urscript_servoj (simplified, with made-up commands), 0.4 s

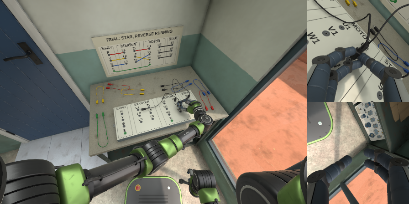R joints -3 -49 130 3 -95 12, 190 -222 696, 43 -7 -90, 89 -16 43, 22, tips 0 -20 146, 12 19 147, -12 19 146. L joints -56 38 46 -84 -60 -138, 615 -190 865, 65 55 -52, 75 -52 40, 0, tips 0 9 145, 12 -12 146, -12 3 142. Torso joints 553. Base. Head 0 53. Camera 106 -2 1551, 60 0 -80, 0 -100 0
right: servoj([-0.0452, -0.8469, 2.2628, 0.0604, -1.6561, 0.2136])
right: rq_move(211)
right: set_thumb([0.000, -0.020, 0.146])
right: set_index([0.012, 0.019, 0.147])
right: set_middle([-0.012, 0.019, 0.146])
left: servoj([-0.9766, 0.6662, 0.8083, -1.4627, -1.0552, -2.4082])
left: rq_move(255)
left: set_thumb([0.000, 0.009, 0.145])
left: set_index([0.012, -0.012, 0.146])
left: set_middle([-0.012, 0.003, 0.142])
set_torso([0.553])
set_base([0.000, 0.000, 0.0000])
set_head([-0.0003, 0.9205])

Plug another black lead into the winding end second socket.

right: rq_move(210)
right: set_thumb([0.000, -0.019, 0.145])
right: set_middle([-0.012, 0.020, 0.147])
left: servoj([-0.9792, 0.6722, 0.7469, -1.5166, -1.0459, -2.3496])
left: set_thumb([0.000, 0.000, 0.141])
left: set_index([0.012, 0.008, 0.137])
left: set_middle([-0.012, 0.003, 0.141])
set_base([0.000, 0.000, 0.0002])
